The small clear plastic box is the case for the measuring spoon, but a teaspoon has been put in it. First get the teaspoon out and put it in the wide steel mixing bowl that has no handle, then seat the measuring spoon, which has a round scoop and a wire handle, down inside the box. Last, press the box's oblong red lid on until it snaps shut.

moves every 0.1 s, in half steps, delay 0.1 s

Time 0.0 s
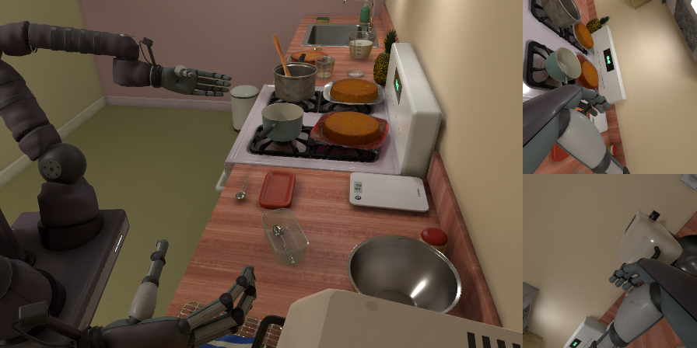C534 R475598347542487590591503458114t515476637i521609641m504609641r487610636l472611618e366553342 L461593510579490439441462429114t515524637i521391641m504391641r487390636l472389618e318565503

hold
Lm500502500
Li498500500m500520499r500512501l500503502
Li496500500m500553482r501549491l498528508
Li495500500m502565459r502571464l501567494
Li496500500m503549444r504560438l505575460
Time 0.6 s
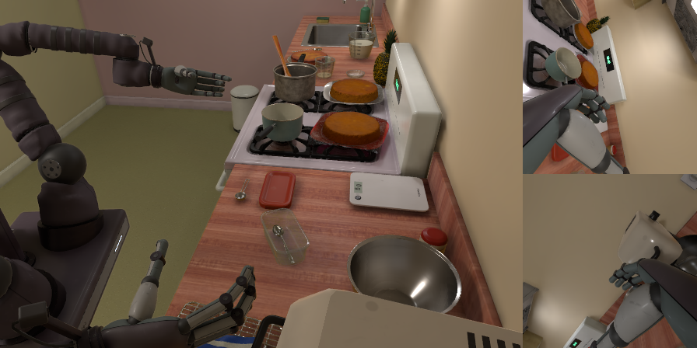C534 R475598347542487590591503458114t515476637i521609641m504609641r487610636l472611618e365553342 L461593510579490439441462429093t515525637i517391641m504444622r489440625l471423626e318565503

Lr503529451l507546439
Lr501506472l504512454
R500500500 Lm500501495r500499490l502498480
Lt500499500i500501500m500500498l501499494
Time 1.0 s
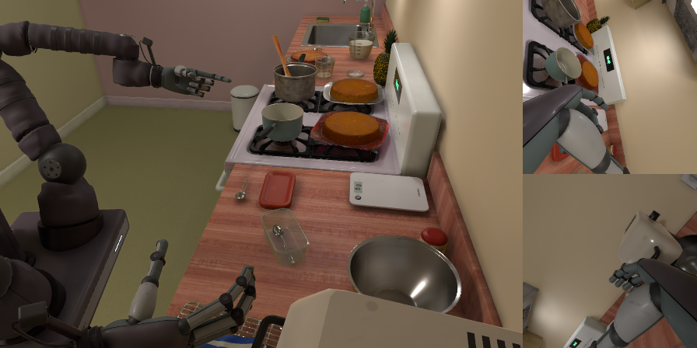C534 R475598347542487590591503458114t515476637i521609641m504609641r487610636l472611618e365553342 L461593510579490439441462429082t515525637i515391641m507465581r491468572l477469565e318565503

L507504496500502502500t500489502i500512500r500500498
L521514491501508502500t500487502i500512500
L544528482502514507500t500485502i500512500
L568544474505522512500i500512500
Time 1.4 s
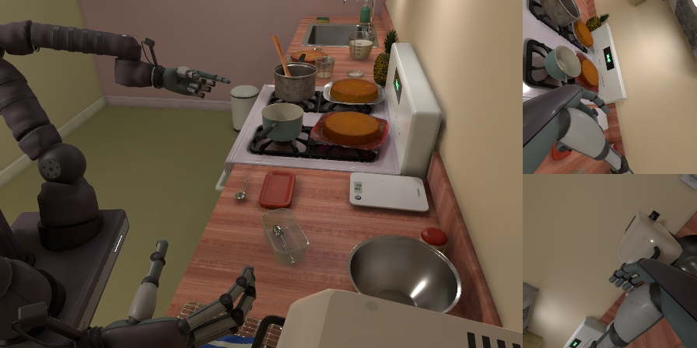C534 R475598346542487590591503458114t515476637i521609641m504609641r487610636l472611618e366553342 L464595509577492437439462431064t515513639i515403641m507465580r491468570l478469562e322564506

R500498502 L587558464509528515500i500512500
L602568458510532517500i500512500
L608574449514532520500t500496498i500512500
L609576445515532522500t500491499i500512500
